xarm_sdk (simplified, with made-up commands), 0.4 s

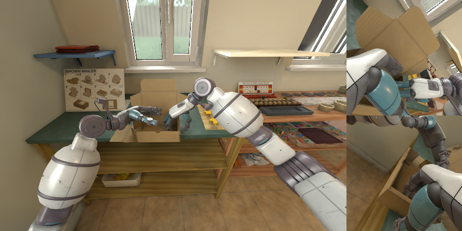R 772 -58 41, 9 -2 -100, 5 100 -2, 60, tips 21 18 153, 30 98 154, 6 99 154. L 739 46 143, -6 -99 -13, -98 3 21, 119, tips 21 19 150, 30 -133 152, 6 -133 154. Base. Head -3 33. Camera 269 -5 444, 84 -5 -54, -5 -100 0
right.set_servo_cartesian([772.2, -58.0, 41.5, -179.0, 5.4, 177.0])
right.set_gripper_position(431)
right.move_thumb(21.4, 17.8, 153.3)
right.move_index(29.6, 98.3, 154.2)
right.move_middle(6.2, 98.9, 154.4)
left.set_servo_cartesian([738.8, 46.2, 143.1, 122.2, -75.6, -34.7])
left.set_gripper_position(850)
left.move_thumb(20.9, 19.0, 149.6)
left.move_index(29.9, -132.8, 152.4)
left.move_middle(5.9, -132.5, 153.6)
base.move(0.0, 0.0, 0.0)
head.move(-3.1, 32.5)

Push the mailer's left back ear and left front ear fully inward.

right.set_servo_cartesian([774.8, -50.0, 41.7, -178.1, 9.8, 176.7])
right.set_gripper_position(670)
right.move_thumb(21.2, -0.1, 153.3)
right.move_index(29.6, 116.6, 154.3)
right.move_middle(6.1, 116.0, 154.4)
left.set_servo_cartesian([762.8, 157.4, 117.0, 176.6, -61.5, -89.1])
left.set_gripper_position(736)
left.move_thumb(21.6, 5.9, 153.2)
left.move_index(29.8, -115.5, 154.7)
left.move_middle(5.9, -115.2, 154.6)
base.move(0.1, -0.2, 0.0)
head.move(-3.0, 32.7)
